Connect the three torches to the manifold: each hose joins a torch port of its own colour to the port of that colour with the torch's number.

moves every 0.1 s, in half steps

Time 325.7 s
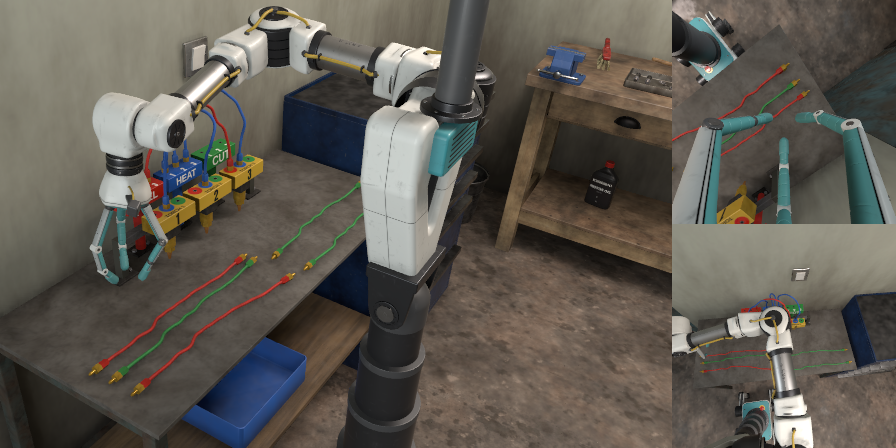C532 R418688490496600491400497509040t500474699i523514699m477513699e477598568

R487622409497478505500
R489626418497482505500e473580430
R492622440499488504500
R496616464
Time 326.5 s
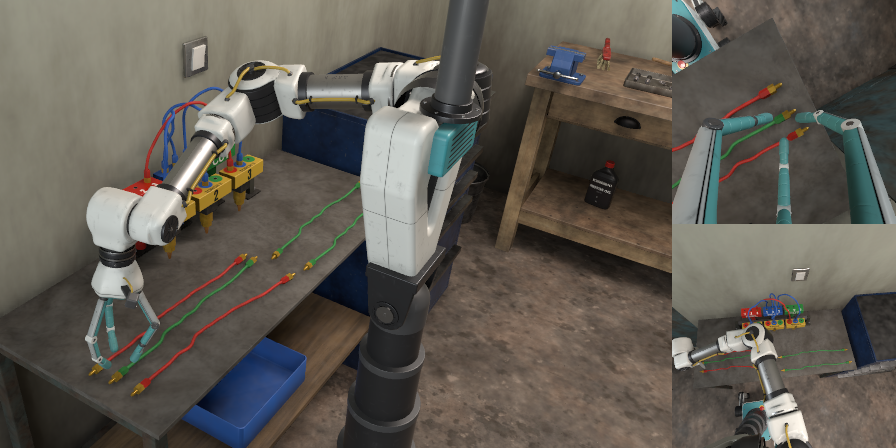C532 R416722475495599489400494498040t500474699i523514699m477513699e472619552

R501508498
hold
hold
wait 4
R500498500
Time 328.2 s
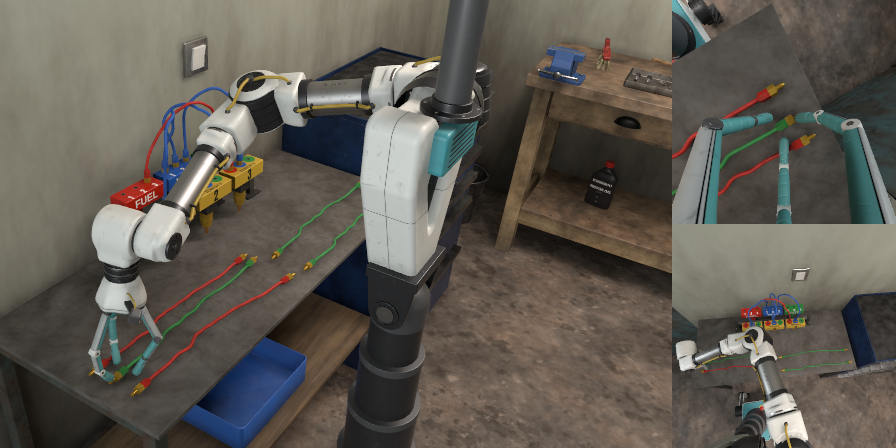C532 R416729475494599489400494499041t500474699i523514699m477513699e472623551

R501510498500500500500
Ri500499501
hold
Ri499498501
Ri498498501
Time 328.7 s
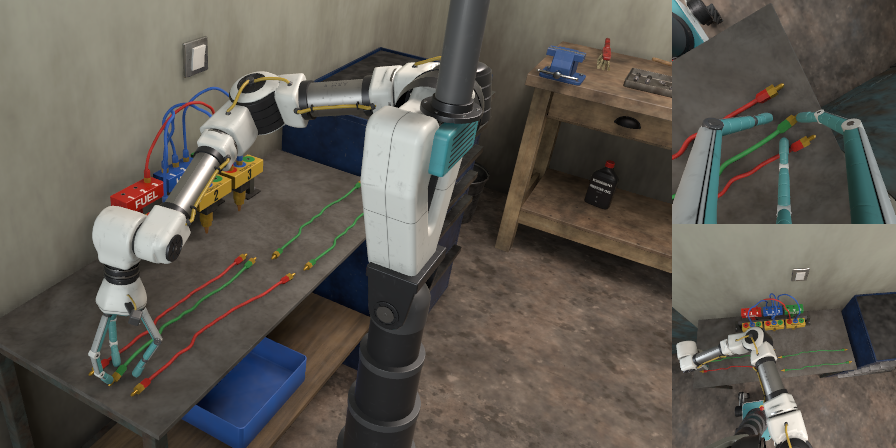C532 R416730475493599489400493499041t500474699i524514699m477513699e472624551

hold
hold
Rt500513500m512493500
hold
Rt500510500
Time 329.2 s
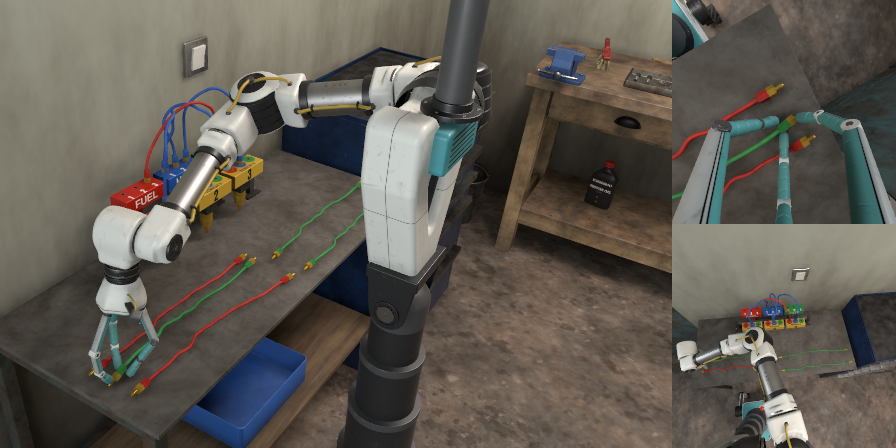C532 R416730475493599489400493499025t500486699i524514700m487507699e472624551

hold
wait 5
R505504503489500507500
R506504507476500514500
R509502510465500518500
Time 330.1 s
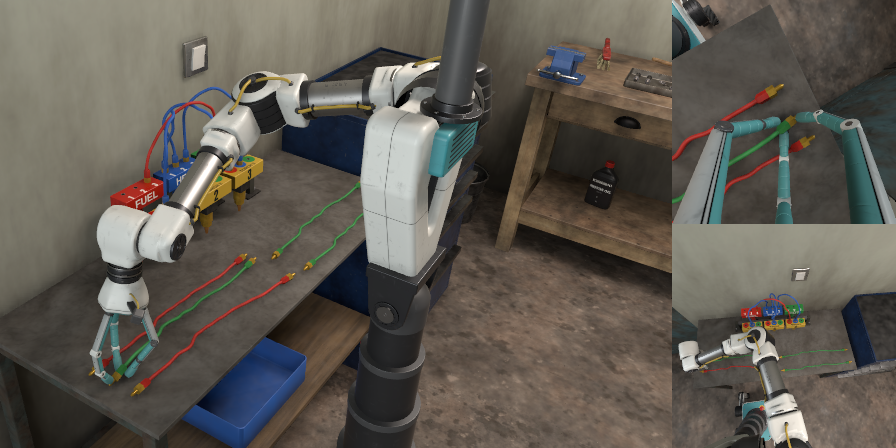C532 R416730475491598484400491499023t500487700i524513700m488507699e474625555

R507500513460500522500
R509500512458500524500
R509500510456500525500e573550592
R509500510456500525500t500499500m501499500
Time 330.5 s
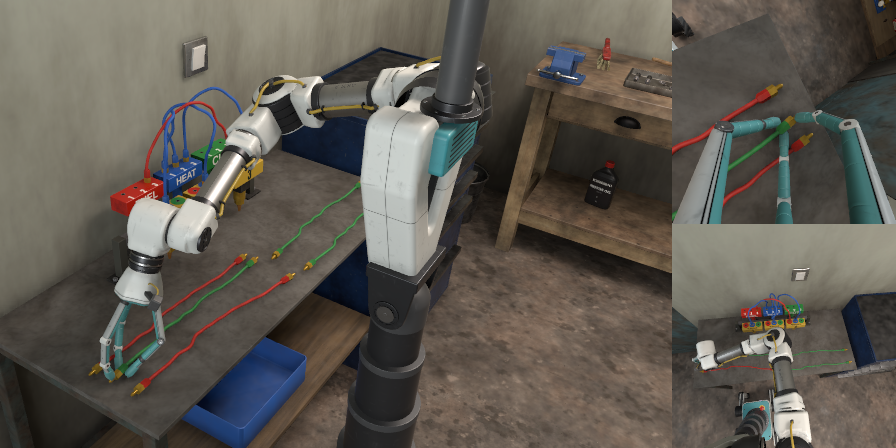C532 R417730476479591463402479503022t500487699i523513700m488507700e484632570

R508502508456500525500
R508502508458500524500
R508502508458500524500
R506502509458500524500t500501500
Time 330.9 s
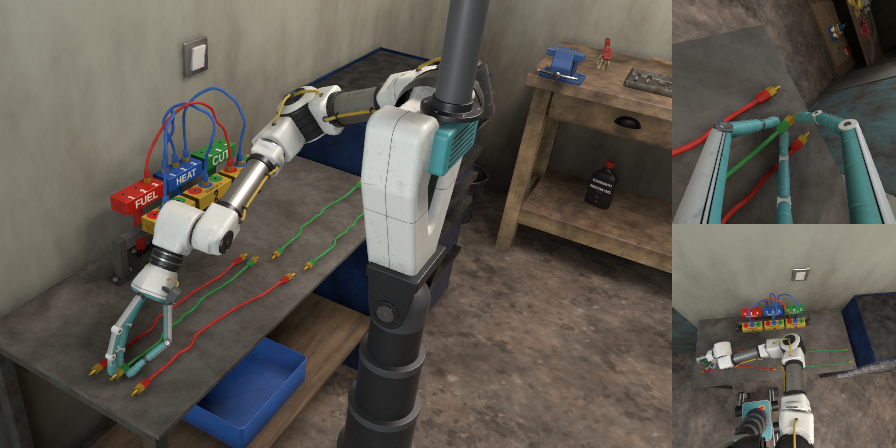C532 R417729476469577444406468509022t500486699i522513700m489506700e496641581

R506504507456500525500
R506506507456500525500
R506506507460500524500m500501500
R503504505471500517500t500501500
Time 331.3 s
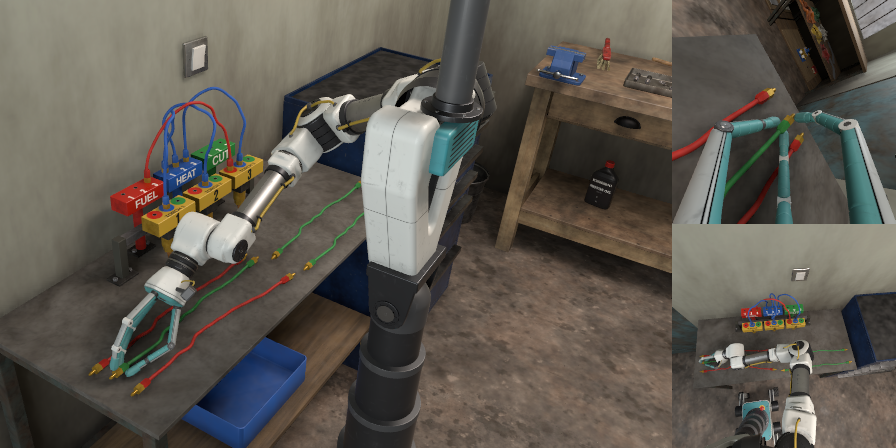C532 R417729476460557428410459517022t500486700i522512700m489507700e505648586

hold
hold
R501498498499500502500m500499500
hold
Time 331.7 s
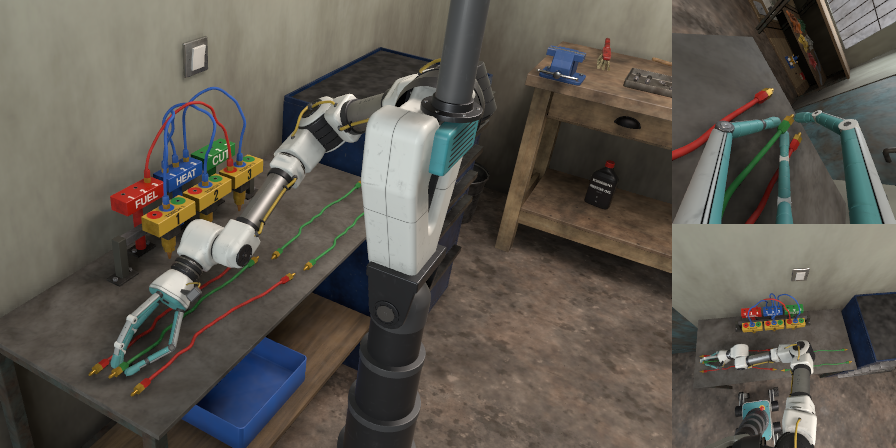C532 R417729477458550424412457520022t500487700i522512700m489507700e506647586

hold
hold
Rt500501500i496498499m502499500
R501496496i491495499
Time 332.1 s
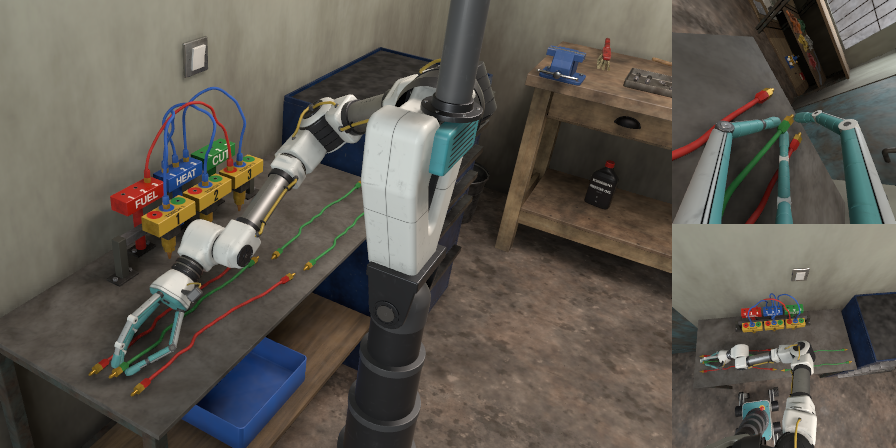C532 R417729477458550424412456520021t500487700i521512700m488507700e506648586

Ri497498499m502499499
R501498496t500506498i495497498m508496497
R501498498t500508497i494497497m510494496
hold
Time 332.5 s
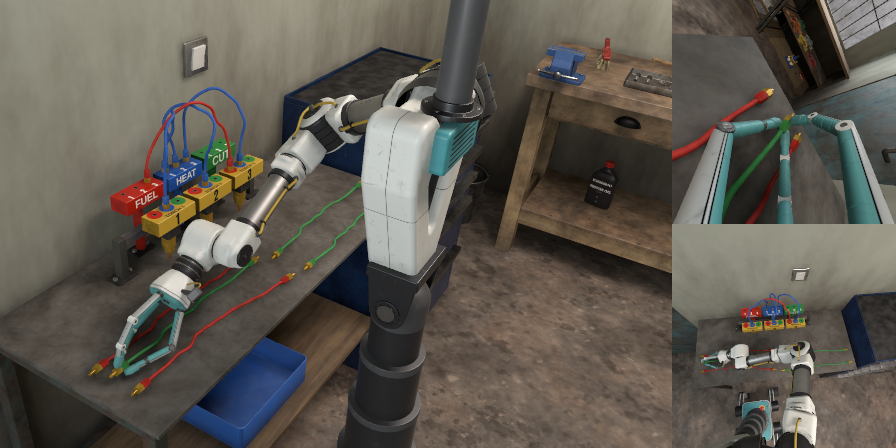C532 R417729477458550424412456520014t500489699i515509698m491507699e506648586

R501496498t500508497i494497498m509492496
Rt500509497i492496498m511491495
Rt500510497i491495497m512490494
R501496496
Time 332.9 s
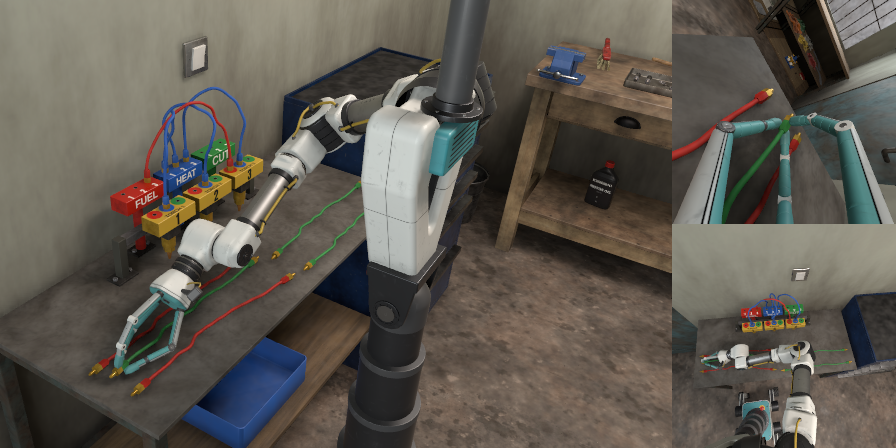C532 R417729477458550424412456520011t500490699i514508698m492506699e506648586

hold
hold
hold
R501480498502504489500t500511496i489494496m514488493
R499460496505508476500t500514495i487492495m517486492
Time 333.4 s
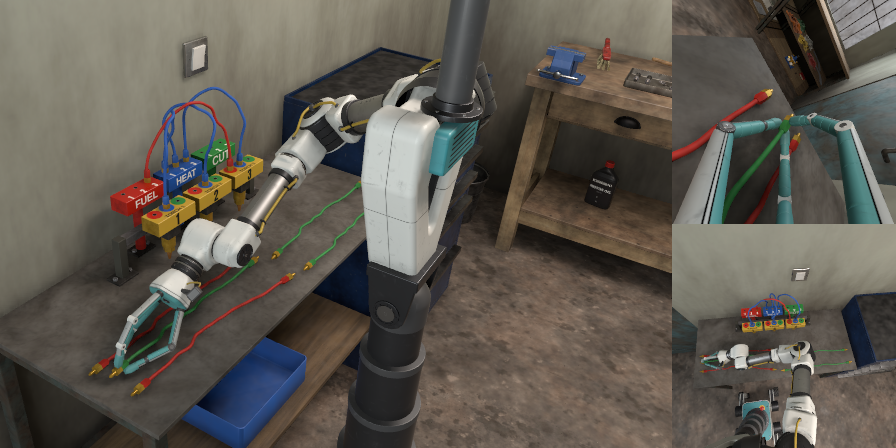C532 R417728476458550424412457520011t500490699i514508698m492506699e506648586

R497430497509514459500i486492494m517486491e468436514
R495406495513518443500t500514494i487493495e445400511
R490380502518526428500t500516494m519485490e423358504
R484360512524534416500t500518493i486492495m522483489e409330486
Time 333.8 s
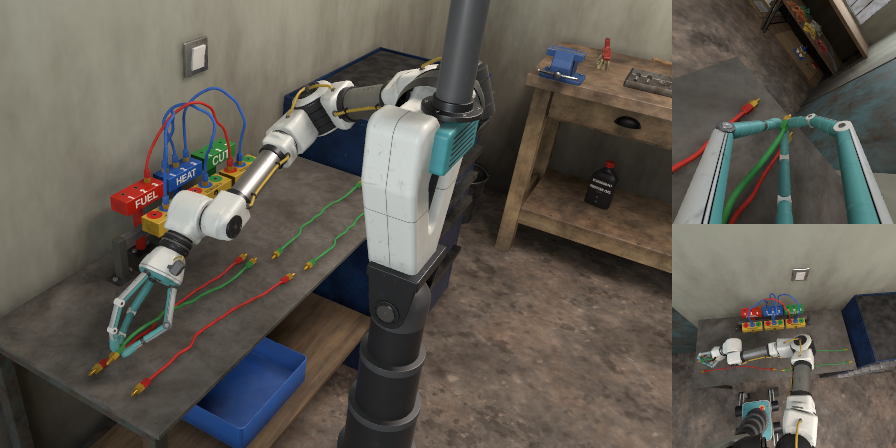C532 R416716477466564431406480528009t500490699i511506696m492505699e500636588

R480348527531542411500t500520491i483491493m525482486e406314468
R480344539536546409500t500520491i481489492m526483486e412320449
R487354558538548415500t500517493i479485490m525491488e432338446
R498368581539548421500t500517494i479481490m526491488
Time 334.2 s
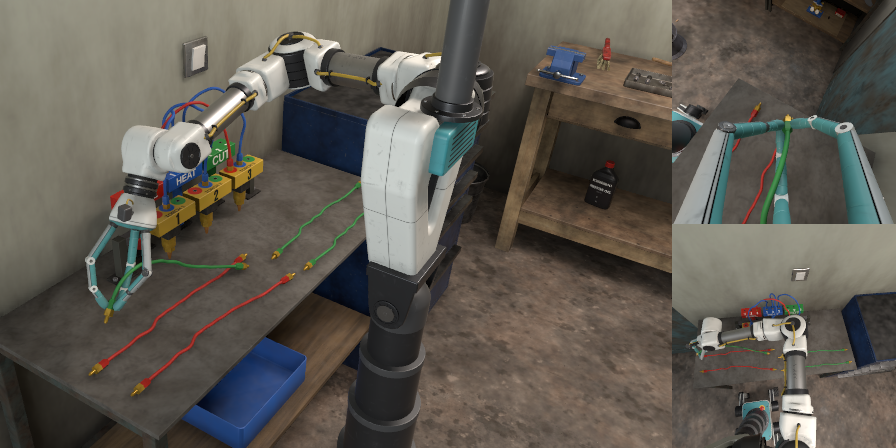C532 R414695485488586450415517550006t500494696i511511697m493498697e486608582

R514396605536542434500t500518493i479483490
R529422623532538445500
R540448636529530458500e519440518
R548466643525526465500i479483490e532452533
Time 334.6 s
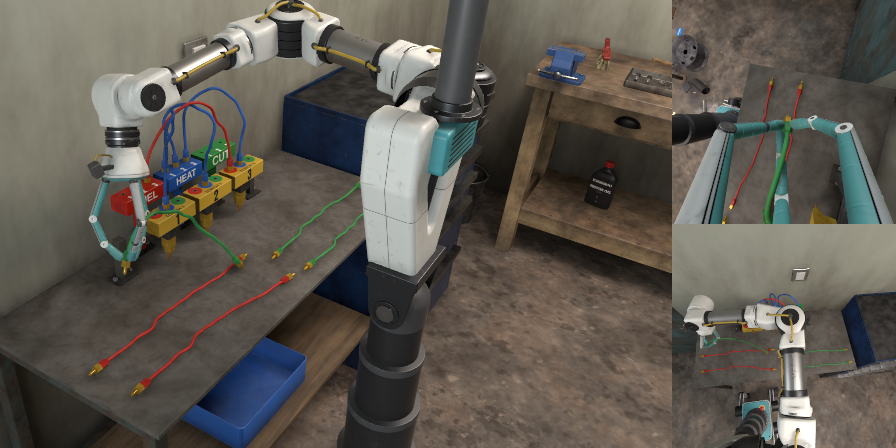C532 R418682504508594467436531571005t500495697i510511697m493498697e485594581

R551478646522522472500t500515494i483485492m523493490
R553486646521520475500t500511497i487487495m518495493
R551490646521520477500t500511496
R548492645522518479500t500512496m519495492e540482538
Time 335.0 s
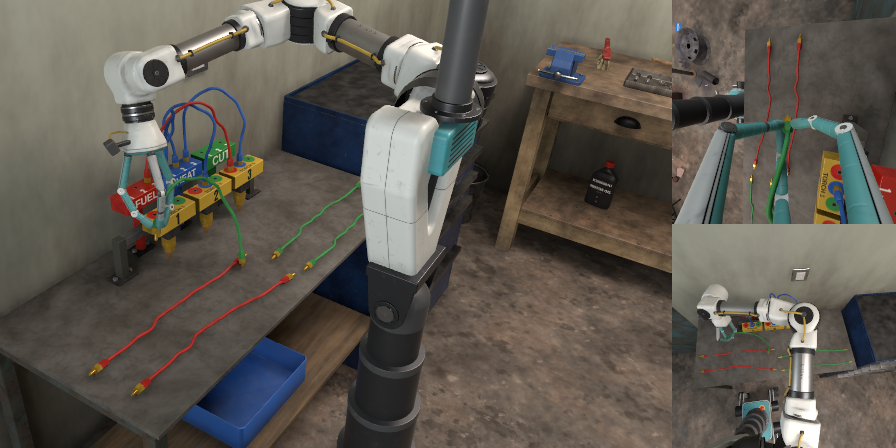C532 R427679528518595476450530581006t500495697i511511698m493499698e492588588

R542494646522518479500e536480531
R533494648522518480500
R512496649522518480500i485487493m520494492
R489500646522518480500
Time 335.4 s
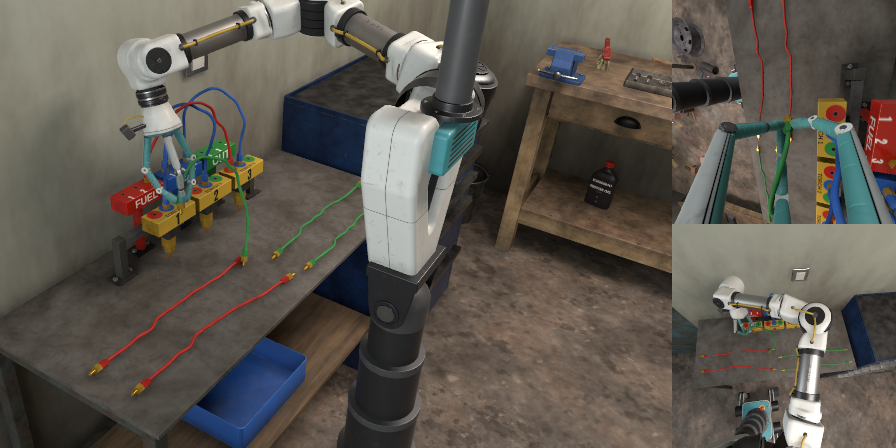C532 R433679552527595484462525589006t500495697i511511698m493499698e497586593

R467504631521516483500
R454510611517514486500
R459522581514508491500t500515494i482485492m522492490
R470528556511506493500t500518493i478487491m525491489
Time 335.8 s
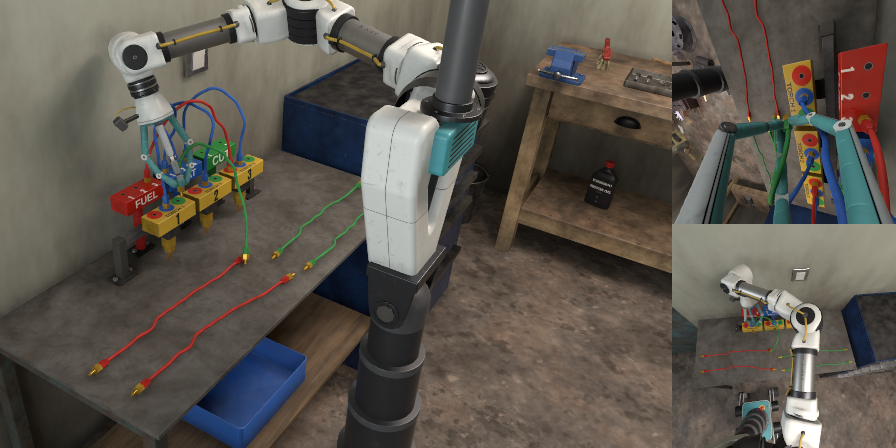C532 R428680570534594490470521593006t500494698i514506698m493499698e492590588

R483524533t500520492i473490489m527489487e478520476
R491516516i481499493m526485487
Rt500493503i503508505m496501501
R499504506i503511506
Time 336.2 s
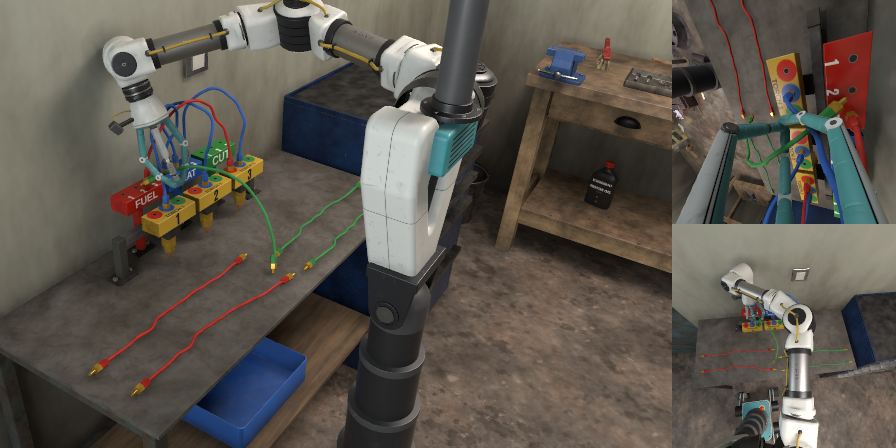C532 R425684575536593492471519594001t500497697i508491695m495504698e489592585

Ri503514507m496501502
Ri502517505m498501501
Rt500497501i502519505
R500498498500500500500i502521504
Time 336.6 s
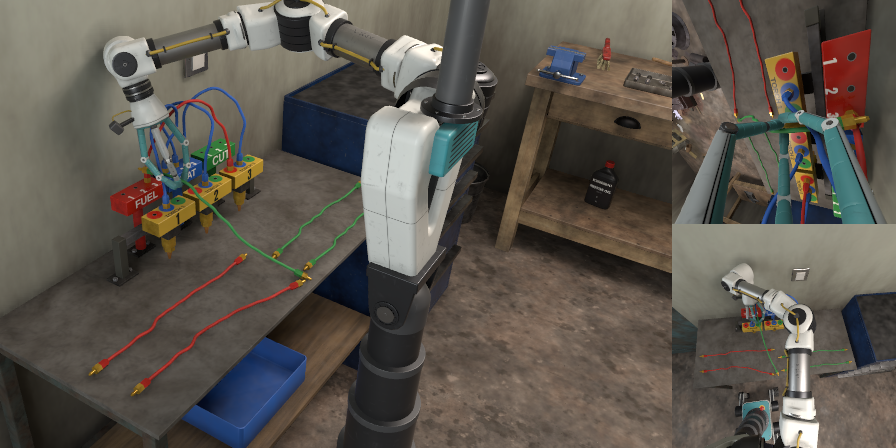C532 R425684575535593493471518594007t500493699i510491698m491505700e489592585

Ri502523504m501499500
Ri501524504
R500500502i501525503m501499499
Ri501525502
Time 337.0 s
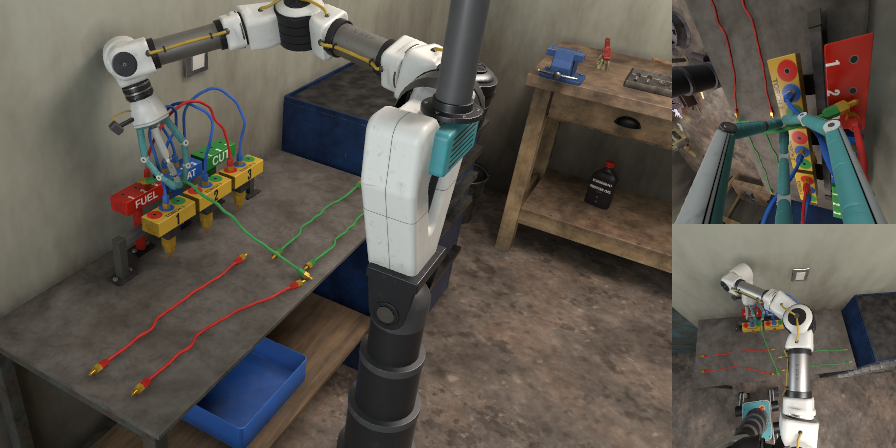C532 R426683574535593493470519594005t500491699i509499700m492505700e489592585

Ri500526501
Ri501524501
hold
Rm500496500
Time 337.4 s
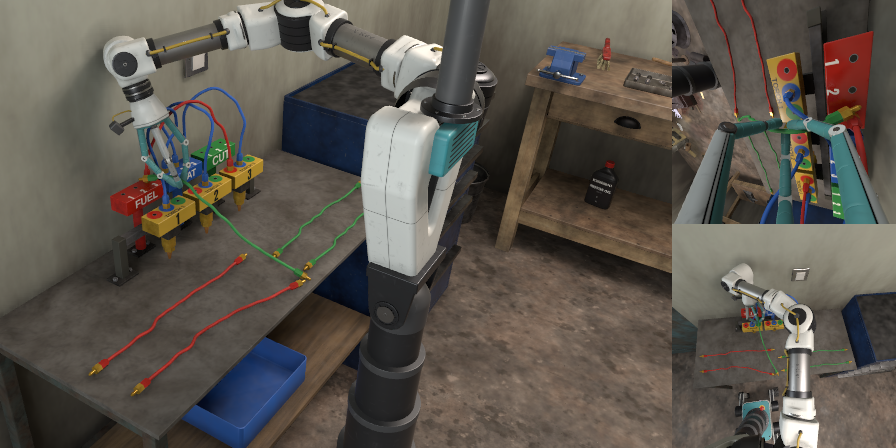C532 R426683575535593493470519594008t500491700i506509700m492508700e489592585

Rm500495500
Ri504514501m501494499
Ri504512502
Ri504511502m501494499
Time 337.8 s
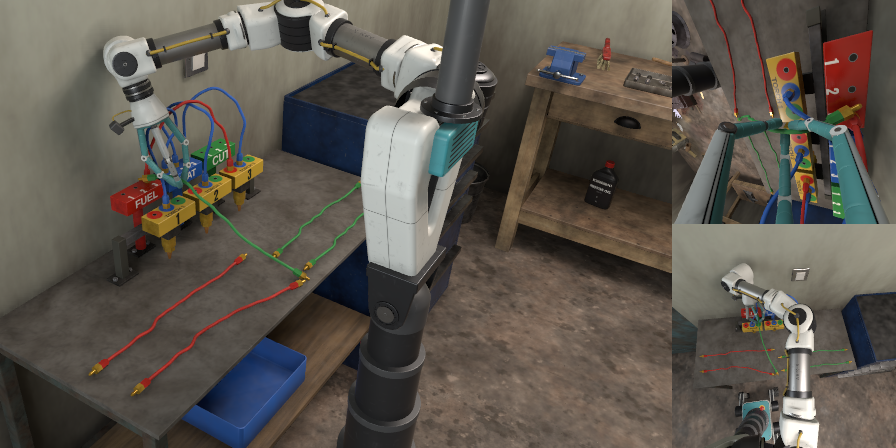C532 R426683575535593493471519594009t500491700i507510700m492507700e489592585

Ri504510502m501494499
Ri504509502m501494499
Ri504508501m501494499
Ri503508501
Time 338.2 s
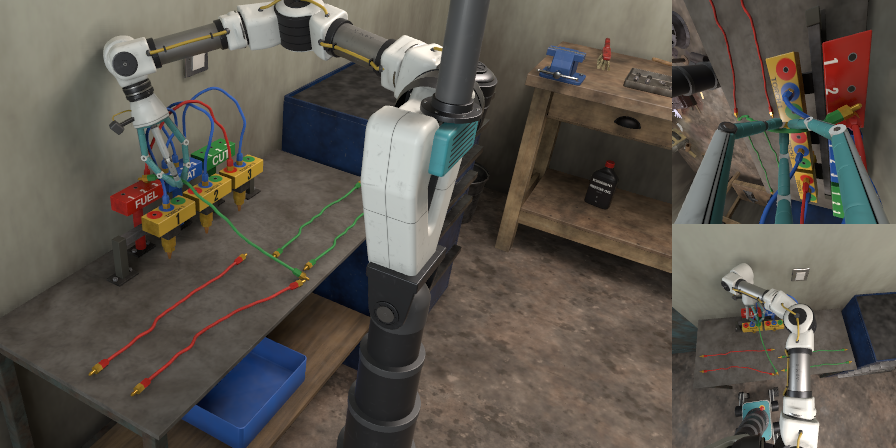C532 R426683575535593493471518594007t500491700i508509700m492504700e489592585

Ri503507501
Rt500501500i503506501m502496499
R506496490t500505500i497497500m505497500
R513490478499500502500i497496500m505498500
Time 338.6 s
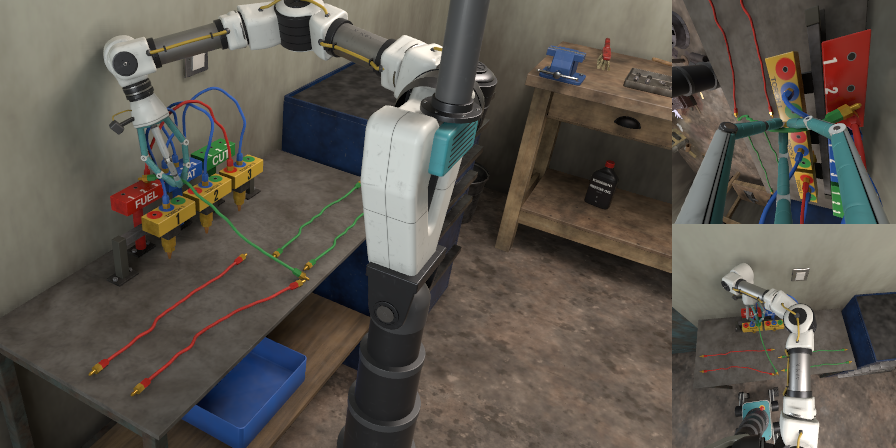C532 R426683575535593493471518594005t500492700i508507700m492503700e489592586

R528480461497498507500t500506500i496496500m506498500
R541472439497494513500t500507499i495495499m503499499
R552470424498486517500t500508499i494494499
R559472408497476521500t500506497i495493497m509495496e560458546
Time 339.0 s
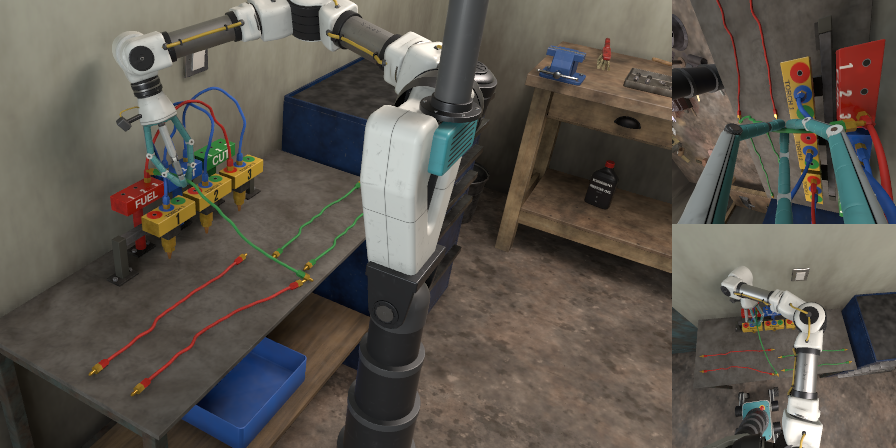C532 R430680569530595493468517593001t500496701i505505701m492506701e496587592

R553476401495466524500t500509496i490493495m515490494e554460537
R542476398496460526500t500514494i485490493m520487492
R525480396495452524500i485490493m519488492
R504484394495448522500
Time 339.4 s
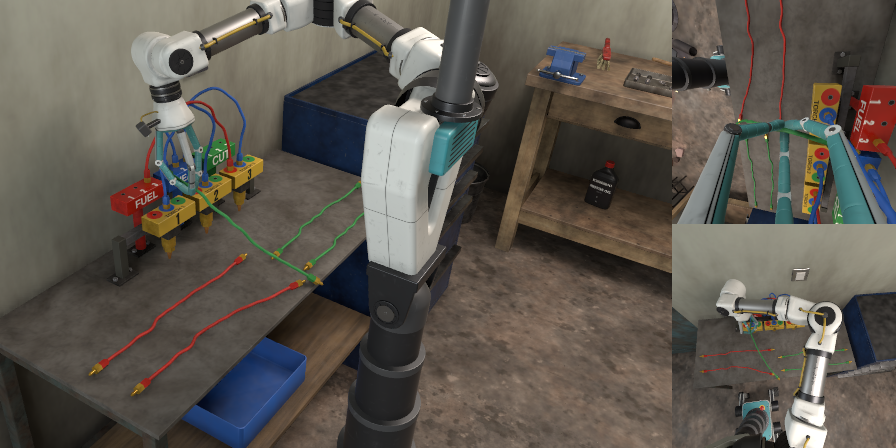C532 R436677554518598496448513584000t500496700i503504699m495504701e503581596

R482486395494444518500
R468490399495444515500
R457492403497444513500e454506459
R453494404497444513500e450506454
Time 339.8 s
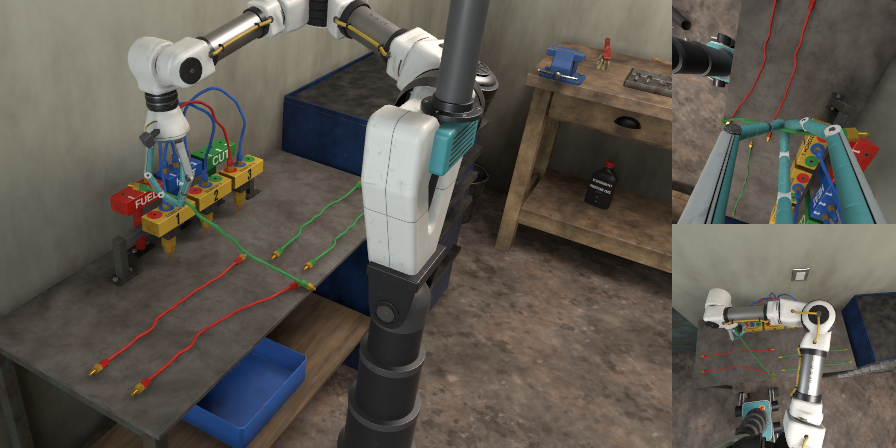C532 R432675539510600498424509564000t500496700i503504699m495504701e498581591

R451496407498446511500e446504447
R451500407498446511500
R451504407500446510500
R453510406500446510500
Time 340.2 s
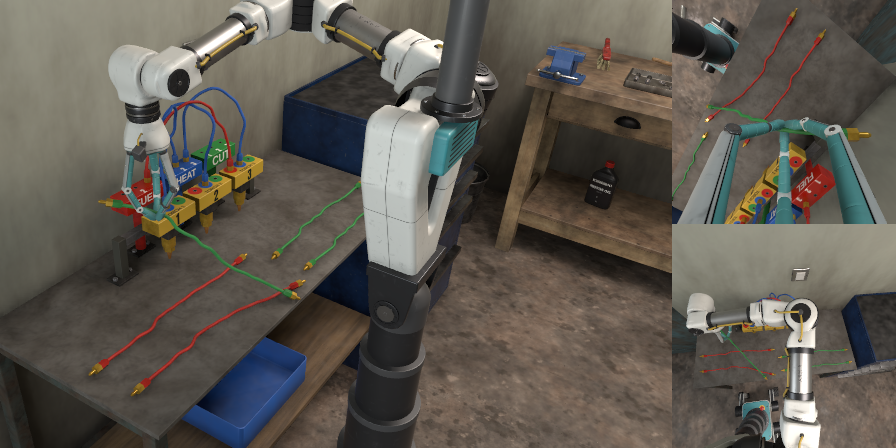C532 R424675525504600499408504539000t500496700i503504699m495504701e489582582

R457516405500448508500
R463524404499450506500
R470532406501454506500e452526433
R474542407501456504500e456530434
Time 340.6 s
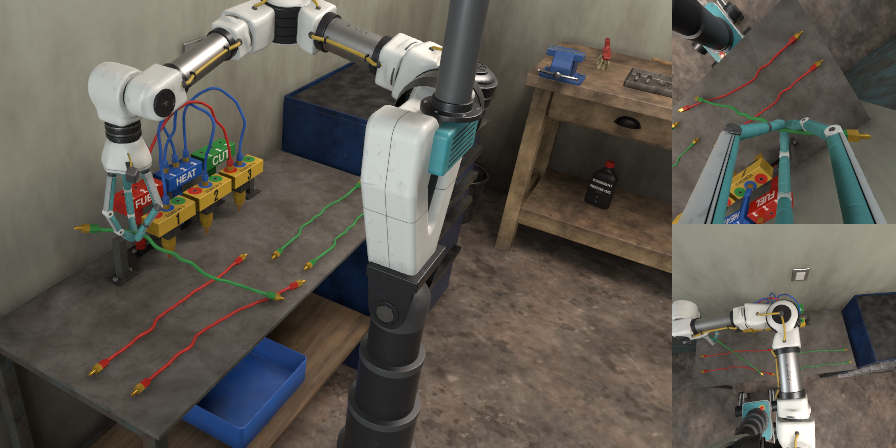C532 R417679510501600500401501512000t500496700i503504699m495504701e481586572

R481548410500458502500e458534434
R483552411500460502500e460540433
R485548419500466502500e467536440
R490542430500470502500
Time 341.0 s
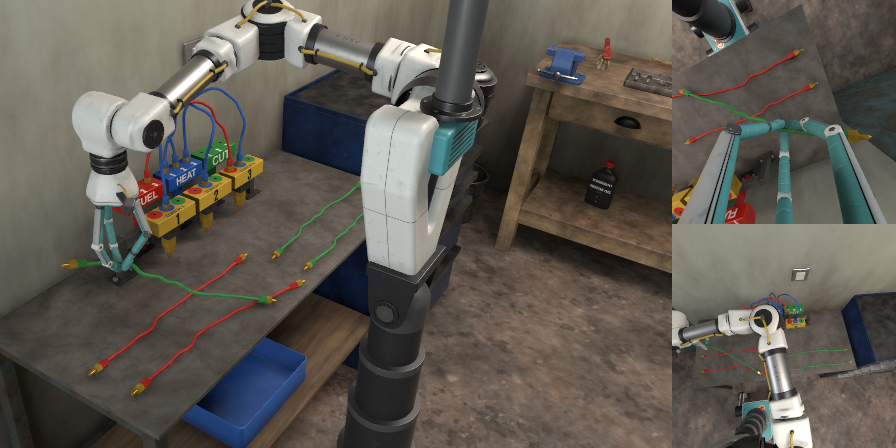C532 R414686498500600500400500492000t500496700i503504699m495504701e474591561

R493528450500480502500
R497516470498488500500
hold
hold
